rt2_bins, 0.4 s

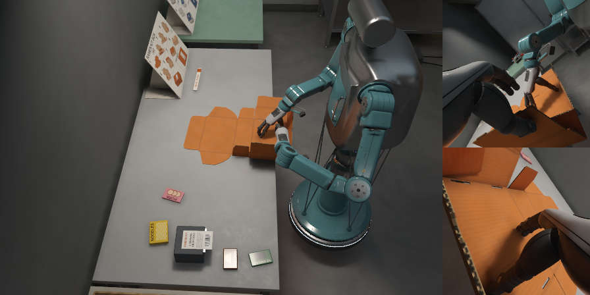R 382 -40 16, 2 -1 -100, 90 44 1, 96, tips 15 -12 123, 21 106 124, 4 106 125. L 362 147 164, 6 -49 -87, -10 86 -50, 63, tips 15 -9 125, 21 -86 125, 4 -86 125. Base. Camera 519 1333 1485, 5 -65 -76, -100 -6 -2

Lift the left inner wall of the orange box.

0 128 128 128 128 128 128 0 128 128 128 128 128 128 128 129 128 154 175 107 130 128 128 89 128 129 128 128 128 128 128 128 128 128 128 128
